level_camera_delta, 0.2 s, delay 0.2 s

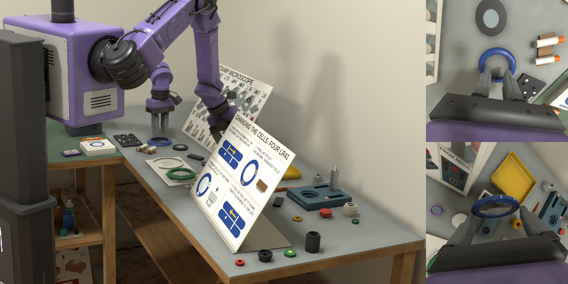R 101 635 1920, 46 88 11, 84 -40 -37, 90. L -169 693 2220, 0 100 0, -78 0 -62, 27. Base. Camera 742, 1 31 95, 100 -4 0

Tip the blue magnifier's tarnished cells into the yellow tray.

R571506514531553502490 L500500500500500500500 B500500500
